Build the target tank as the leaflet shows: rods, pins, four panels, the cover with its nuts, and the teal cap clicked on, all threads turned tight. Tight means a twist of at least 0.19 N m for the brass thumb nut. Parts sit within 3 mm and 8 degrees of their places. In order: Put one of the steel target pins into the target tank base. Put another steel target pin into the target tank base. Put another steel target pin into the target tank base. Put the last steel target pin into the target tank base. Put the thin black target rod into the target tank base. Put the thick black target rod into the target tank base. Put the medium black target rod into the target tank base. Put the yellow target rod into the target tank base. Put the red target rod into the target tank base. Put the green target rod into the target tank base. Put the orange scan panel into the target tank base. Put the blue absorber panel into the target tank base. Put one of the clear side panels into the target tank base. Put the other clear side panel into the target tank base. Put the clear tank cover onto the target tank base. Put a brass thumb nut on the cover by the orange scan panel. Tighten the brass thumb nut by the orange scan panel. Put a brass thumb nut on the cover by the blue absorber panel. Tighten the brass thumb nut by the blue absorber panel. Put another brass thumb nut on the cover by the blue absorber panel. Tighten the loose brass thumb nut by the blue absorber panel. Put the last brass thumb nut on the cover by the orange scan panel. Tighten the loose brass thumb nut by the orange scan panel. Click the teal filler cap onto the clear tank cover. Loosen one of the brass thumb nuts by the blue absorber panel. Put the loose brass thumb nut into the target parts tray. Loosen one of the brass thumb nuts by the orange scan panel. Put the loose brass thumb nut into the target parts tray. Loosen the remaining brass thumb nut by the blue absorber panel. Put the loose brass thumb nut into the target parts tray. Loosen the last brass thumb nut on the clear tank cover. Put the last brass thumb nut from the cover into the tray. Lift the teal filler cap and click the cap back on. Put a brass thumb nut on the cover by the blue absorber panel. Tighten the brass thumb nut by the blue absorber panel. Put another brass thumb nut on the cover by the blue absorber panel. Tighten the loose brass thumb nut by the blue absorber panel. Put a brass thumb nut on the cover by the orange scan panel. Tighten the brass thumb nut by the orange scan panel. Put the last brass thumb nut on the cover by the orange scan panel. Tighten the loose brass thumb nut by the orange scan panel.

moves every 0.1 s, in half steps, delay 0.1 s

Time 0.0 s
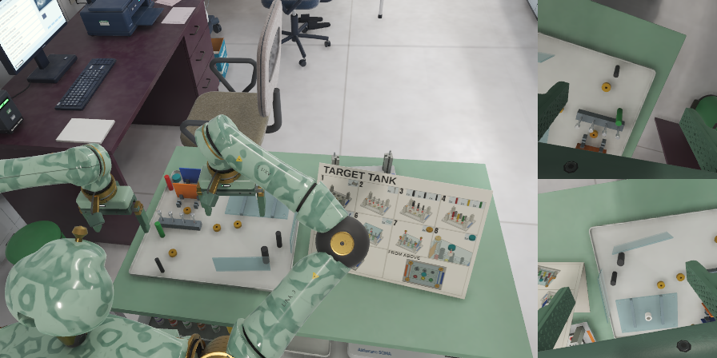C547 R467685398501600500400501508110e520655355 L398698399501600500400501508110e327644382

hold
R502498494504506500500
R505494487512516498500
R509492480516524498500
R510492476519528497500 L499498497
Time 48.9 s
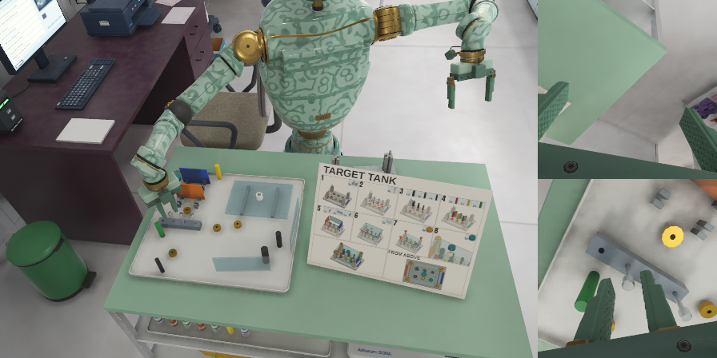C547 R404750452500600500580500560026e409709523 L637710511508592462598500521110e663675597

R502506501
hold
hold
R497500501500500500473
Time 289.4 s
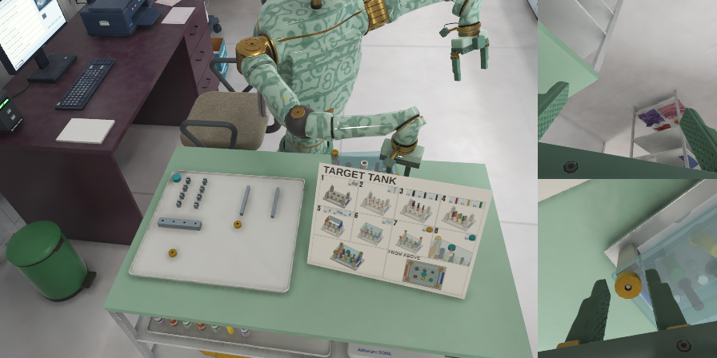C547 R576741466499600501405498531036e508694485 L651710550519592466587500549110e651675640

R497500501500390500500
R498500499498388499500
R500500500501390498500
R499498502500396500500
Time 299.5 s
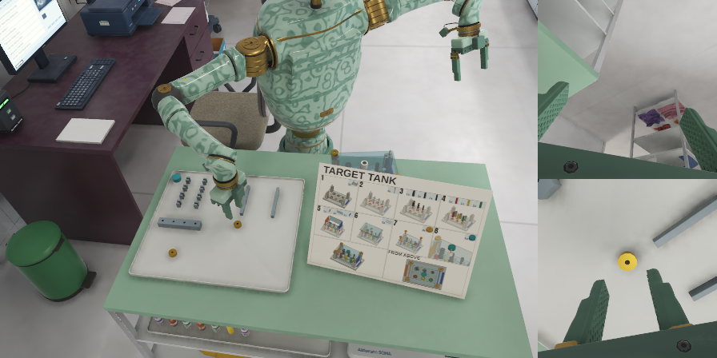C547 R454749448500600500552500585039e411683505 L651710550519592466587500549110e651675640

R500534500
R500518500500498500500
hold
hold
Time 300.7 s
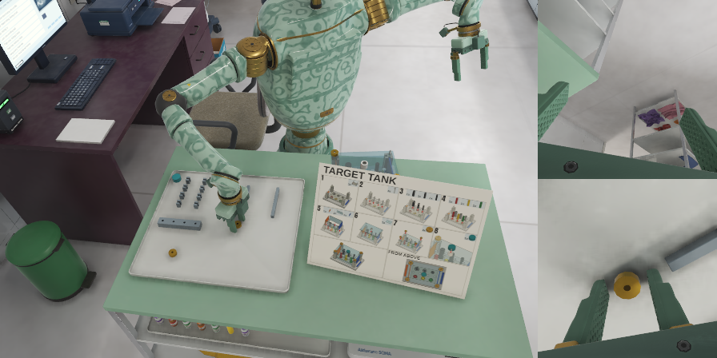C547 R454764448500600500547500588039e413685503 L651710550519592466587500549110e651675640

R500500500498500499461
hold
hold
hold
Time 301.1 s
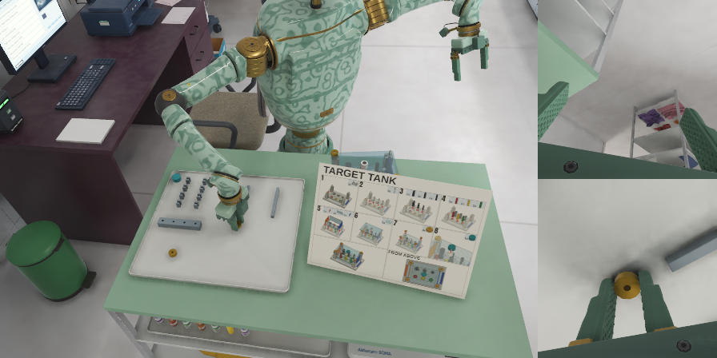C547 R454764448500600500547500588023e413685503 L651710550519592466587500549110e651675640

R497496501
R497484501
R500468500500498500500
R501452503500494500500
R501444503500486500500
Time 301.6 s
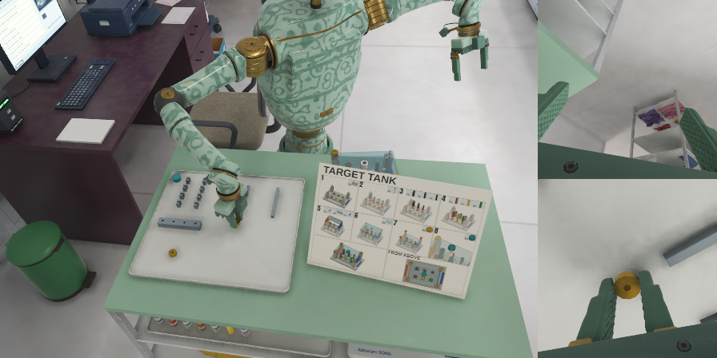C547 R454760448500600500546500589023e412685504 L651710550519592466587500549110e651675640

R499444502500476500500
R500446500502466501500
R500448500502464501500
R500448500499464502500
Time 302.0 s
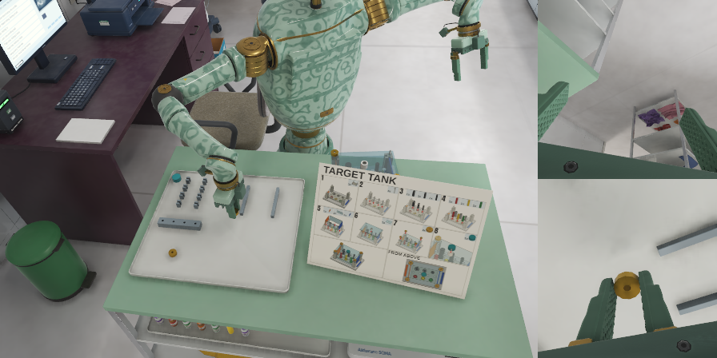C547 R454748448500600500527500596023e410683506 L651710550519592466587500549110e651675640

R499448502499464502500
R502448505500462500500
R509450508500462500500
R516454513500464500500
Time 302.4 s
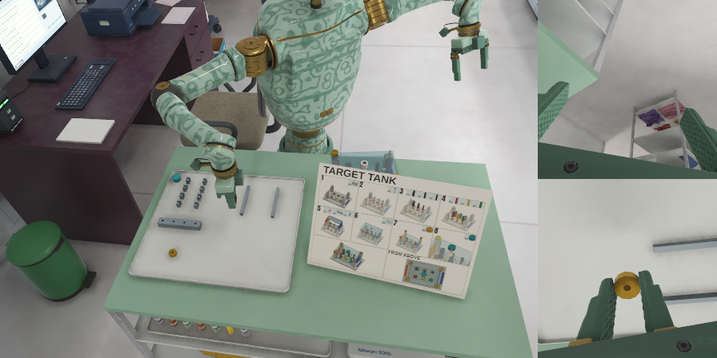C547 R454736449500600500500500600023e410681506 L651710550519592466587500549110e651675640

R524462519500464500500
R532470527500464500500
R537482531500464500500
R541492531500462500500
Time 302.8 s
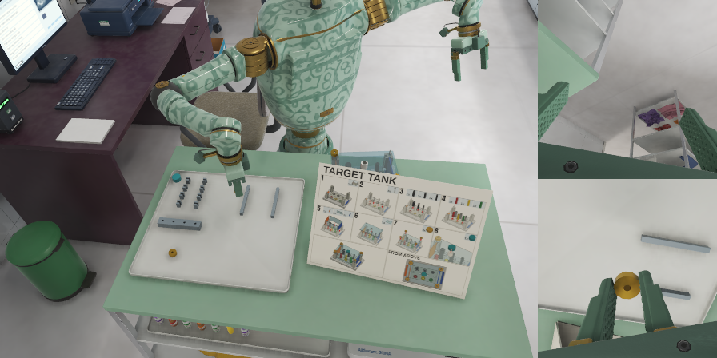C547 R460729453500600500473500596023e410680506 L651710550519592466587500549110e651675640

R541498531502462501500
R542498533502464501500
R541498532500464500500
R541500532500464500500e507494488
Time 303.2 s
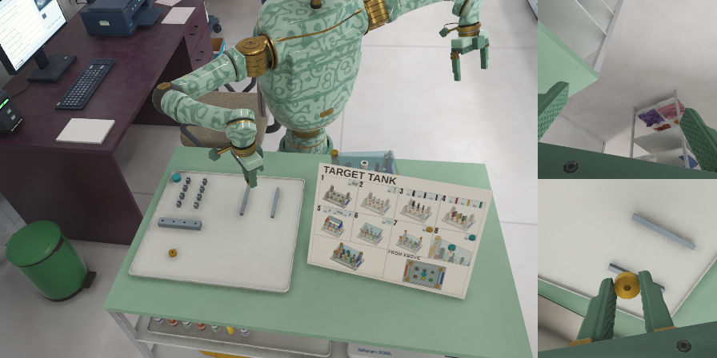C547 R469728460500600500447500585023e412681504 L651710550519592466587500549110e651675640

R542500533500464500500e510494487
R541498531500464500500e513496484
R541500531500462500500
R544500530501462498500
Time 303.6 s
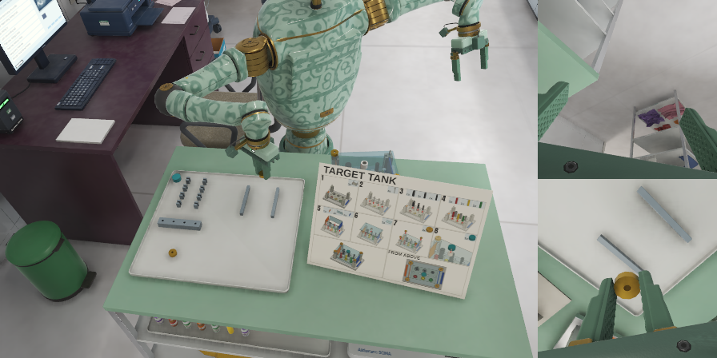C547 R478728467500600500426500567023e414680501 L651710550519592466587500549110e651675640

R544500530501464498500
R542498529500464500500
R545498528500464500500
R545500526500464500500
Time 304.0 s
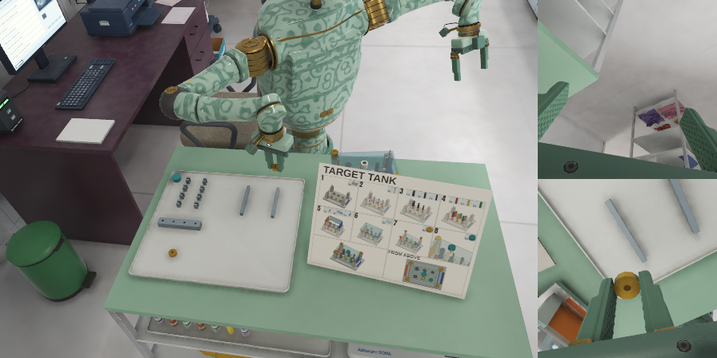C547 R488728473500600500410500543023e419680497 L651710550519592466587500549110e651675640

R545500526500464500500
R544498525500464500500
R544498523500464500500
R547500522500464500500
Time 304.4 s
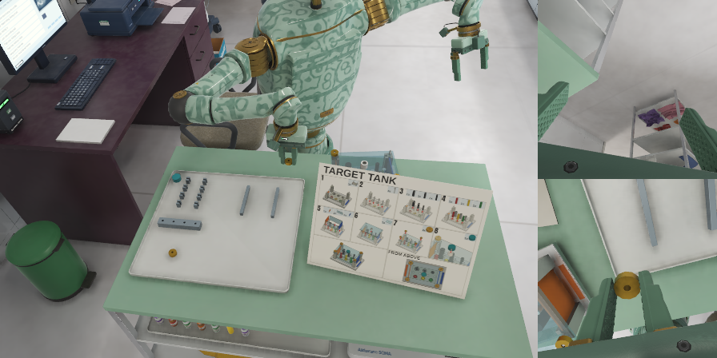C547 R498728478499600500401499517023e426680491 L651710550519592466587500549110e651675640

R548500520501462498500
R548498520501462498500
R548498520500464500500
R549500519500464500500
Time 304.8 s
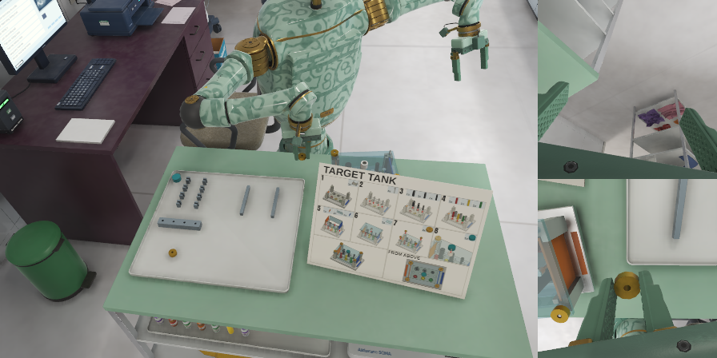C547 R508728483499600501401499489023e435680485 L651710550519592466587500549110e651675640

R549500519500464500500
R548498516500464500500
R548498514498464499500
R550498515499464497500
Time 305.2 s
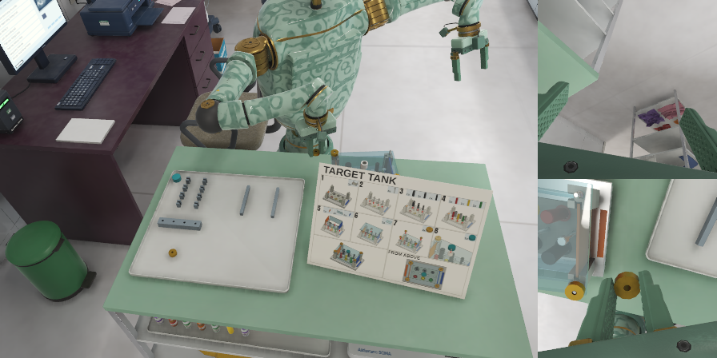C547 R519728486498600501407499462023e446681480 L651710550519592466587500549110e651675640

R550498515501462498500
R549500512500464500500
R550500510500464500500
R550498510500464500500
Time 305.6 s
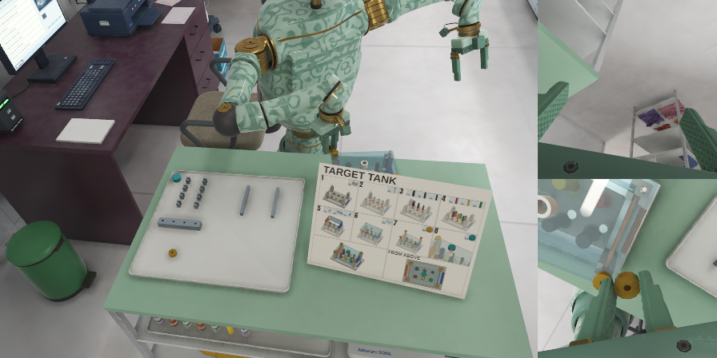C547 R530729489498600501421499438023e458682477 L651710550519592466587500549110e651675640

R550498510498464499500
R551498509499462497500
R551500509501462498500
R551500507500464500500
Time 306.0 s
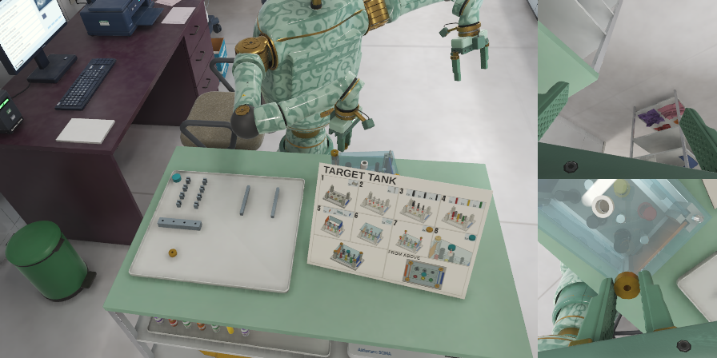C547 R541728491498600501442500419023e470684476 L651710550519592466587500549110e651675640

R551498507498464499500
R551498507498464499500
R549500508499464497500
R551498507499464497500
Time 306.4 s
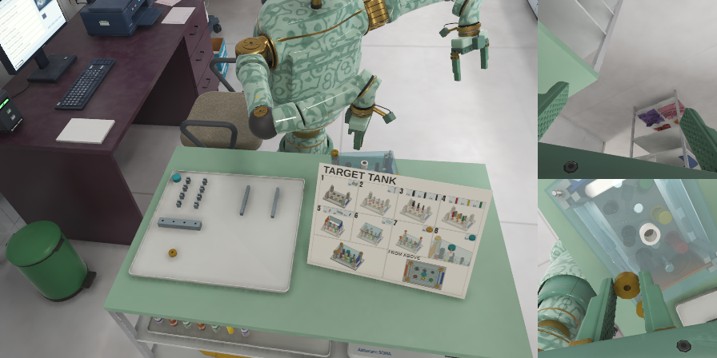C547 R552728492498600500466499406023e482686476 L651710550519592466587500549110e651675640

R551498507498464499500
R547500507500466500500
R528500505500478500500
hold
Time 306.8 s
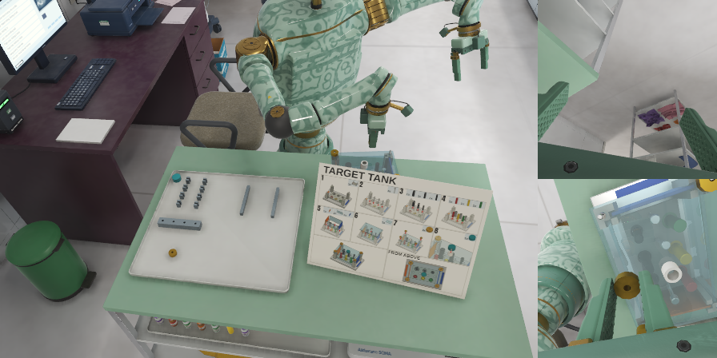C547 R563729493498600500491500400023e494689479 L651710550519592466587500549110e651675640

hold
hold
R523498503501488498500
R545498506500478500500
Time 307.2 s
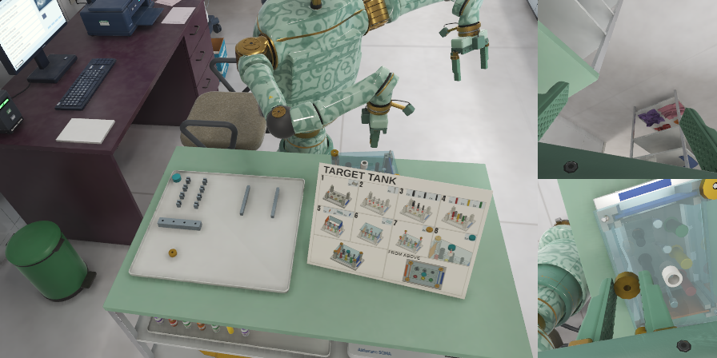C547 R563728493498600499493499400023e495689479 L651710550519592466587500549110e651675640

R558500507500484500500
R558500507498494499500
R543506507
R524512504
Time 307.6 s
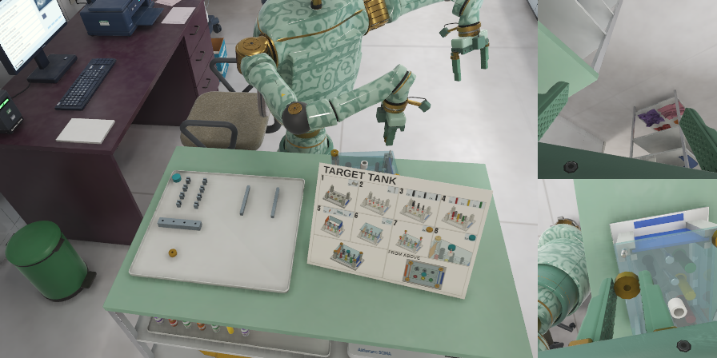C547 R575729495498600499504499400023e506690484 L651710550519592466587500549110e651675640

R510510502
hold
hold
R500512500
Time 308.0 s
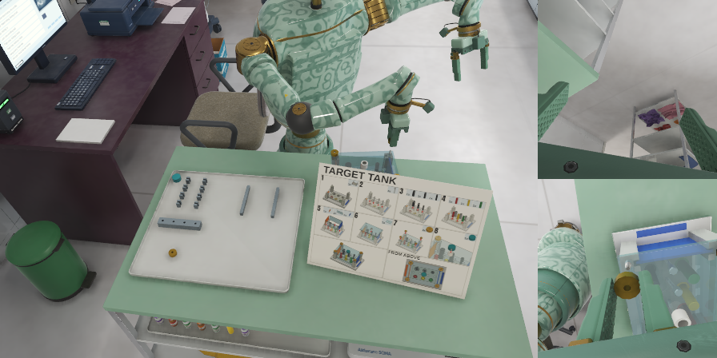C547 R578731495498600499503499400023e509691485 L651710550519592466587500549110e651675640

R500526500501500503500
R498534499
R498534499499500502500
R498526499
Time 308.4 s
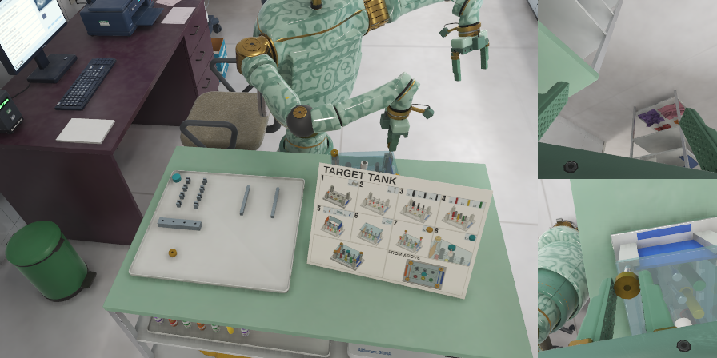C547 R577736495497600499503500400023e509694486 L651710550519592466587500549110e651675640

R499516502
R500506500500500500500
hold
hold
